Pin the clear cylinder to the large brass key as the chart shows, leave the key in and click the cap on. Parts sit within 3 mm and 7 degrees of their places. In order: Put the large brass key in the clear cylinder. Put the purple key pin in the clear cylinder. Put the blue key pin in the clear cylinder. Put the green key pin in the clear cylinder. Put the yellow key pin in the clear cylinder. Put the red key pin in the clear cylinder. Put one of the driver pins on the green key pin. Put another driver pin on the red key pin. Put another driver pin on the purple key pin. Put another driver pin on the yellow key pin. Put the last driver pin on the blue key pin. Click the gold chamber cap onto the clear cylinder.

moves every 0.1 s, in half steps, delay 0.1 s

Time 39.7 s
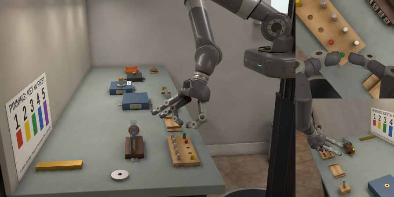C517 R526610513463586465424494564013t500481658i530625657m500517660r470625657e548480605

R500524500
hold
hold
R502500502
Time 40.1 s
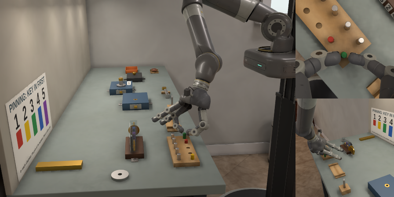C517 R526614513464586465423494564013t500481658i530625657m500517660r470625657e546483605

hold
Rt500505500m500494500
hold
Rt500505500m500494500
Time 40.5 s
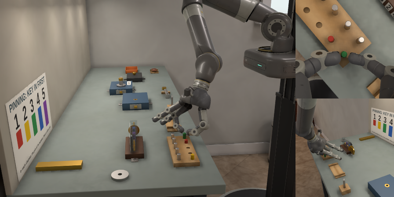C517 R527615513464586465423494564008t500483658i530625657m500514661r470625657e546483605

Rt500504500m500494500
Rt500500499m500497498r500499501
Rt500501498i500496503m500496497r500494505
R498494500i500495505r500493506
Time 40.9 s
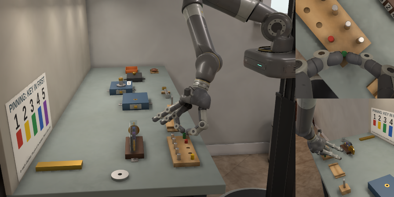C517 R527614513464586465423494564004t500484659i530624657m500511661r470624657e546483605

R498472500i500493506m500497498r500492506e514474502
R494450496i500492506r500493506e526450497
R476430487i500495504r500493505e540424481
R455424477e547418463
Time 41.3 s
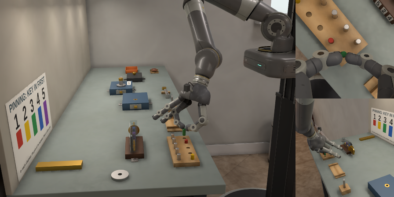C517 R525607513464586465424494564004t500483658i530615665m500511660r470616665e552473604

R433438464500500498500i500497502r500499500e537436449
R417456454i500498501r500499500e519466442
R407470450
R405480450i500498501
